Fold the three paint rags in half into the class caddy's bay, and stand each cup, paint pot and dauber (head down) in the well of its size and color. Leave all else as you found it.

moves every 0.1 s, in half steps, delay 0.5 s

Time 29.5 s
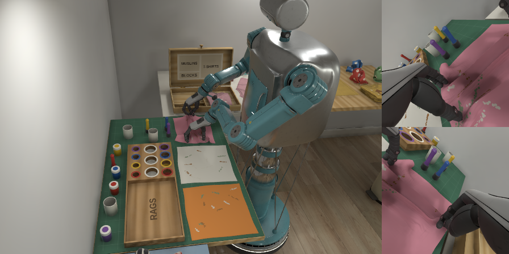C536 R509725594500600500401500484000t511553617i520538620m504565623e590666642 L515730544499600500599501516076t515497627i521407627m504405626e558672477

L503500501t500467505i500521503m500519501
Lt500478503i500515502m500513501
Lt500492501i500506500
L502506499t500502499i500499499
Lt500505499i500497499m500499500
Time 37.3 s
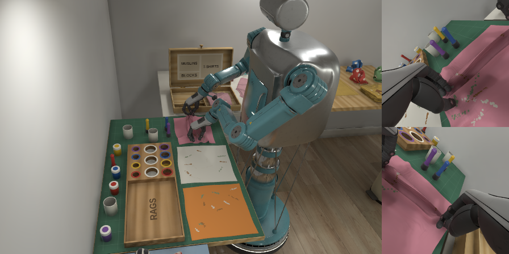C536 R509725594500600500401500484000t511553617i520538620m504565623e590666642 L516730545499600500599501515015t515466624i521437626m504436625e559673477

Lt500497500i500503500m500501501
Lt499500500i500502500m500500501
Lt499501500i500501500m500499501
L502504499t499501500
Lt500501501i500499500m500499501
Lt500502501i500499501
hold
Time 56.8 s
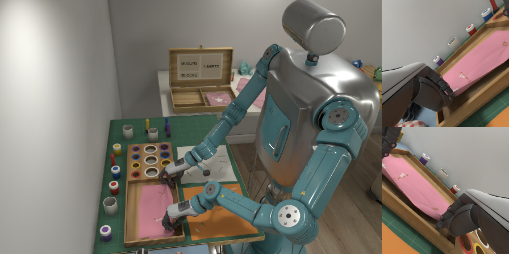C536 R487725460479598497403479485000t511553617i520537620m504565623e556679529 L492724409480598497597520515000t515461624i521446625m504446625e572654365

R495460498501500493500 L496460500501500493500
R497460499 L497460499501500493500
R500458500500500496500 L501460497
R503460501502500495500 L503460501500500496500e493474490
R504460500501500493500 L505462502501500493500
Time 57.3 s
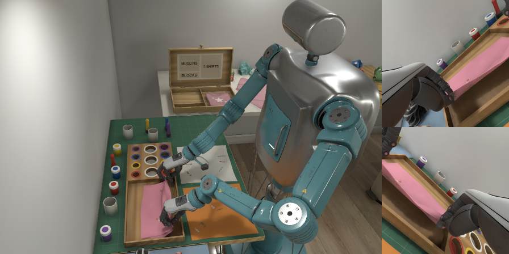C536 R485717459483599498403483485000t511553617i520537620m504565623e553677529 L490716409483599498597517515000t515461624i521446625m504446625e571650363

R505460502 L504460500
R505462502500500496500e484490498 L504460500500500496500
R506460499502500495500e481488497 L505462502502500495500
R504462500502500495500 L505464502501500493500
R505466502500500496500 L507468501
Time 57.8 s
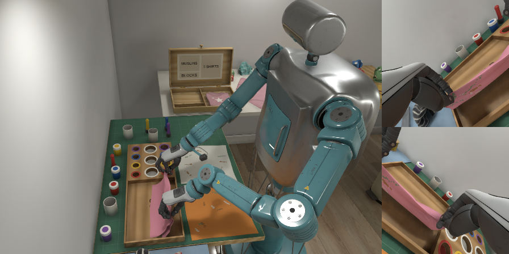C536 R485706459488599499402488485000t511553617i520537620m504565623e549674527 L490705409488599498598512515000t515461624i521446625m504446625e569644361

R507472501500500496500 L507472501500500496500
R509478500500500496500 L509478500
R509484500 L506484499501500497500
R507488501501500497500 L507490501
R504494500 L505492502499500498500
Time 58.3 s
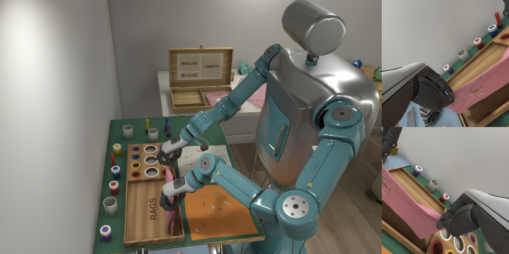C536 R487696459493600499401493484000t511553617i520537620m504565623e546672526 L492695409494600499599506515000t515461624i521446625m504446625e568639359

hold
R500500500 L500500500
hold
hold
hold
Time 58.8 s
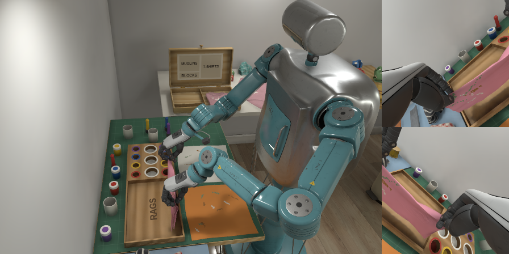C536 R489690460496600500401496484000t511553617i520537620m504565623e544671525 L494690409496600500599504515000t515461624i521446625m504446625e568636358

hold
hold
hold
hold
hold
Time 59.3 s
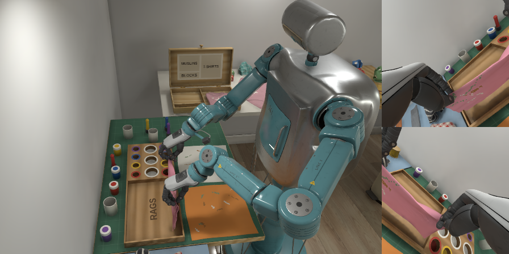C536 R489690460497600500401497484000t511553617i520537620m504565623e544670525 L494689409497600499599503515000t515461624i521446625m504446625e568636358

R500504500 L498504501
R497508499 L497510499
R496514500499500498500 L495516498501500497500
R493520499 L493518499
R490524498501500497500 L491522500501500497500
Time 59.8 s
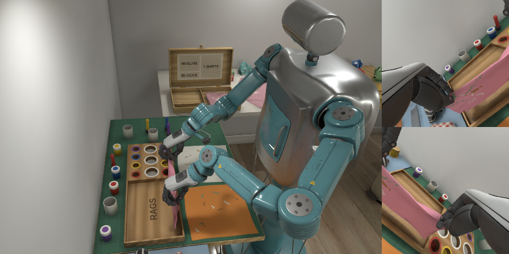C536 R489690460497600500401497484000t511553617i520537620m504565623e544670525 L494689409497600499599503515000t515461624i521446625m504446625e568636358

R488528499501500497500 L488528499501500497500
R486528498501500497500 L486530498e491504510
R484528498 L484528498
R481526497499500498500 L481524497500500500500
R481526497 L481526496
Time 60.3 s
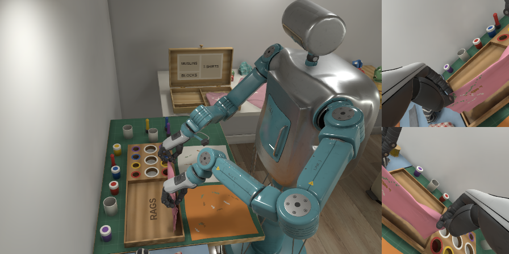C536 R488693460497600499401497484000t511553617i520537620m504565623e545671525 L493692409498600500599502515000t515461624i521446625m504446625e567637358

R479524496 L479526496
R479524496 L479526496
R479524496 L479524496500500500500
R479524496 L479522496
R479524496 L479524496
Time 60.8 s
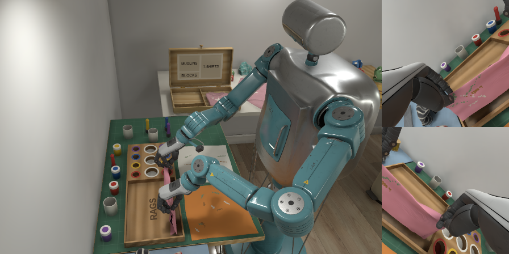C536 R484700459500600500401500484000t511553617i520537620m504565623e545670524 L489700409500600500599500515000t515461624i521446625m504446625e565639361

R479524498 L479524498
R479524498 L479524496
R479522496 L479522496
R476522495 L479522496
R476522495 L477522497
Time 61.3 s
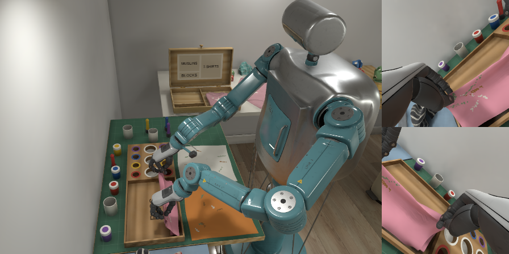C536 R479707458500600500401500485000t511553617i520537620m504565623e544669522 L484706408500600500599500515000t515461624i521446625m504446625e563642365

R479524496e483484492 L476522495
R479522496e478478495 L477522497
R475520498e477474493 L477522497
R474520496e479472487 L474520496
R476520495e479472483 L474520496
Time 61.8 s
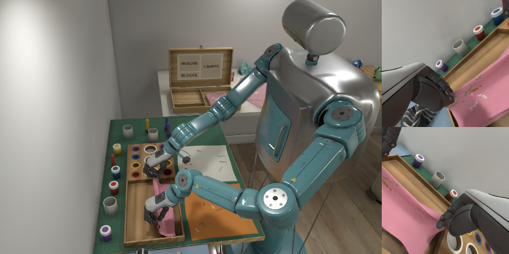C536 R473713457500600500401500485000t511554617i520537620m504565623e543667519 L478712407500600500599500515000t515461624i521446625m504446625e560644370

R476520495e484472479 L476520495
R477518497e487474475 L479518496
R479514496e492476473 L481514497
R483512497e495480474 L483512497
R488510497e496482476 L486510498
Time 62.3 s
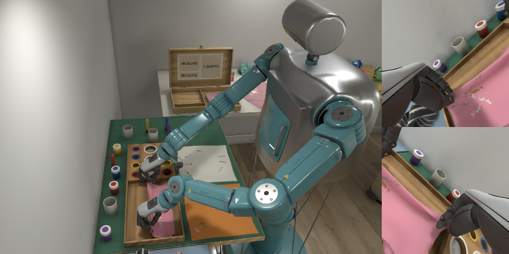C536 R467719456500600500401500485000t511554617i520537620m504565623e538661516 L472718406500600500599500515000t515461624i521446625m504446625e556647376

R491508500e498484481 L488508499
R493504499e498488486 L493506499
hold
R498500501 L498502501
hold
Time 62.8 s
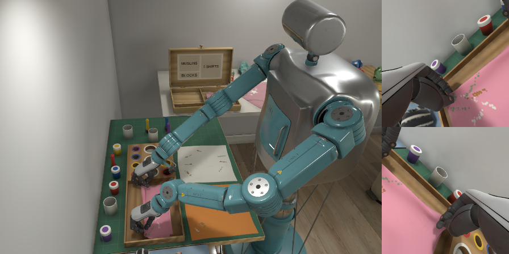C536 R461723455500600500401500484000t511554617i520537620m504565623e535655510 L466723405500600500599500515000t515461624i521446625m504446625e553648382

hold
hold
R497502499501500502500 L497500499
R495502498500500504500 L496500500500500504500
R492502497499500507500 L493500499499500507500
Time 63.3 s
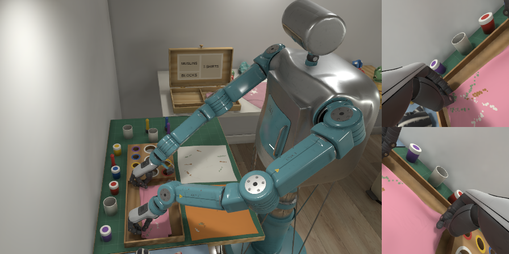C536 R460724455500600500401500484000t511554617i520537620m504565623e534652507 L464724405500600500599500515000t515461624i521446625m504446625e552648384

R490502498499500507500 L490502498499500507500
R488502499498500510500 L488502499498500510500
R487502499498500510500e499492494 L488502499498500510500
R489504500499500507500e498490490 L490502498500500509500
R490500498499500507500e501492488 L490500498499500507500
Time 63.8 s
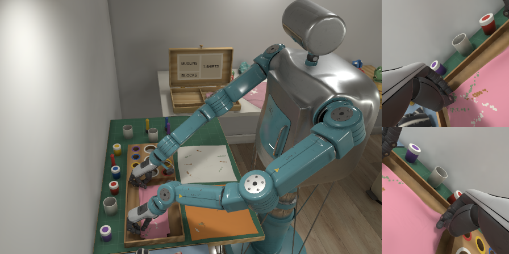C536 R459725455498600500401498484000t511554617i520537620m504565623e534652506 L464724405498600500599502515000t515461624i521446625m504446625e552649385

R493500499 L495502498498500505500
R496500500500500504500 L496500500500500504500
hold
R500502500
L500500500
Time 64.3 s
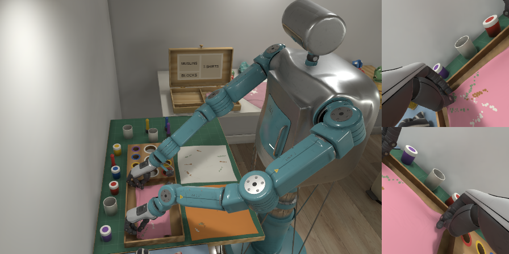C536 R455725455490600499402490485000t511554617i520537620m504565623e534651504 L460724404490600499598510515000t515461624i521446625m504446625e552650386

hold
hold
Rt508516491i498490493m500495498 Lt500495499i499502499m500501500
Rt506498501i501506502m500499500 Lt500504500i500495500m500493500
Rt504477507i502526506m500504502 Lt500513501i500486501m500486501
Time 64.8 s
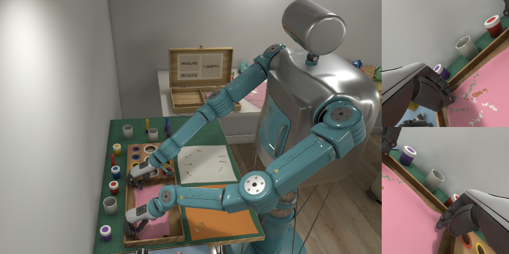C536 R455725455488599498402488484000t511554617i520537620m504565623e535650503 L460724404488599498598512515000t515461624i521446625m504446625e553651386

Rt503469507i502531505m500506502 Lt500517501i500484501m500484501
Rt504469507i501529505m500506502
Rt503481503i500517502 Li500494500m500495500
Rt501494500i499506500
hold
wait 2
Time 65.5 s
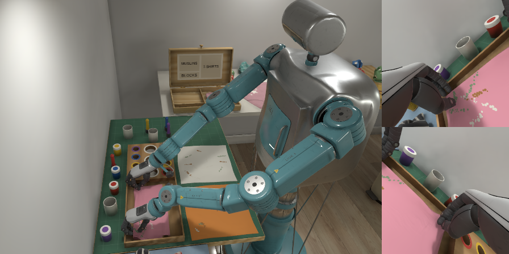C536 R455725455488599498402488484006t512540622i522554624m504568624e535650502 L460724404488599498598512515021t515470624i521435626m504434626e553651386

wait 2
R500498500
L500498500
hold
R500498500
R500496500 L500496500
R502496499
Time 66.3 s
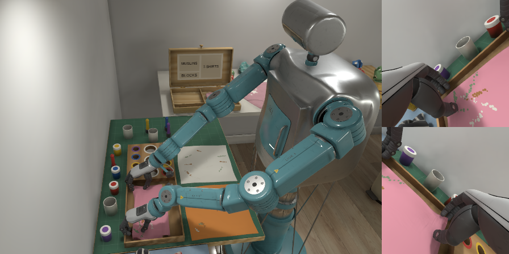C536 R455725455488599498402488484034t515523624i521571625m504572625e535650502 L460724404488599498598512515034t515478625i521429626m504429626e553651386

R502494499 L502494499
R503490501e489498520 L503490501
R503488501e487496525 L503486501
R504484500 L505484502
R507482501 L509482500
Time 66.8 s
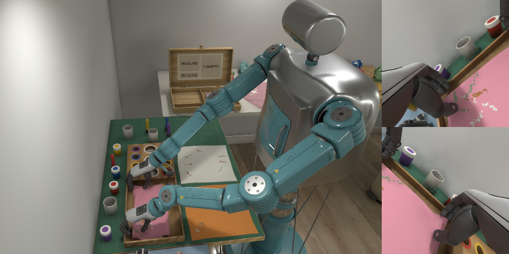C536 R455725455488599498402488485034t515523624i521571625m504572625e535651504 L460724404488599498598512515034t515478625i521429626m504429626e553650386

R512476501 L512478501
R514478502 L514478502
R517480503e488496532 L516478502e506486475
R519484503 L519482503
R519486503 L519486503
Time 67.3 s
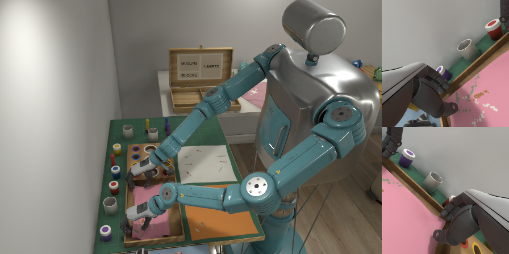C536 R455722455488599498402488485034t515523624i521571625m504572625e532651509 L460721404488599498598512515034t515478625i521429626m504429626e553650383

R516490502 L514492502
L507496501
hold
L500500500
hold
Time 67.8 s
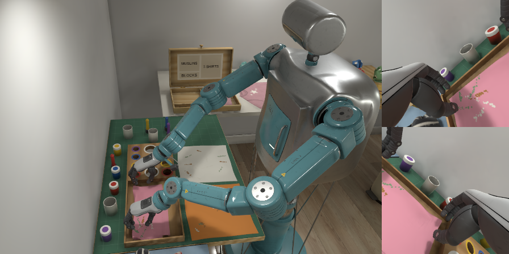C536 R459717455488599498402487485034t515523624i521571625m504572625e529651518 L464716405488599498598512515034t515478625i521429626m504429626e556647377

hold
L504504498499500503500
L506508499499500507500
L510514498499500512500
L514518496498500514500
L516520497497500517500
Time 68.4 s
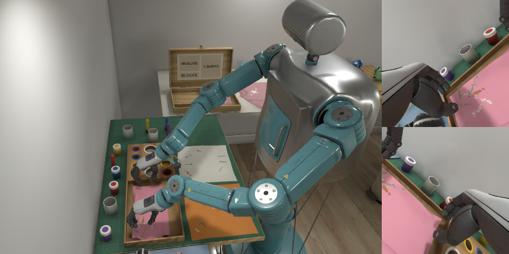C536 R461715455488599498402488485034t515523624i521571625m504572625e529651520 L466714405488599498598512515034t515478625i521429626m504429626e557647375

L514520498497500517500
L512520497498500514500
L510520498499500512500
L506518499
L504516500
